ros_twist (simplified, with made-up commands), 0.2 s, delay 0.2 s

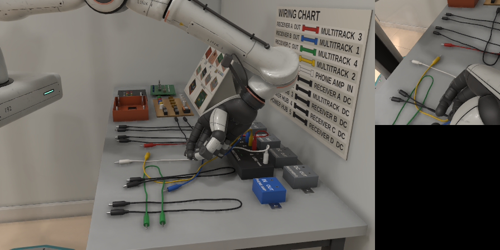R 601 33 59, -36 -62 -70, -55 74 -37, 4, tips 25 48 154, 25 85 157, 9 61 105, -14 57 94, -30 55 85. Base. Camera 748 -704 422, -20 92 -34, 98 21 0

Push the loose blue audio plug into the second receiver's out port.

twist: {linear: {x: -0.018, y: -0.026, z: -0.051}, angular: {x: 0.85, y: -0.02, z: 0.21}}
gripper: {position: 0.004}
thumb: {thumb_x: 0.000, thumb_y: 0.000, thumb_z: 0.000}
index: {index_x: 0.000, index_y: 0.000, index_z: 0.000}
middle: {middle_x: 0.000, middle_y: 0.000, middle_z: 0.000}
ring: {ring_x: 0.000, ring_y: 0.000, ring_z: 0.000}
little: {little_x: 0.000, little_y: 0.000, little_z: 0.000}
cmd_vel: {linear: {x: 0.000, y: 0.000}, angular: {z: 0.00}}
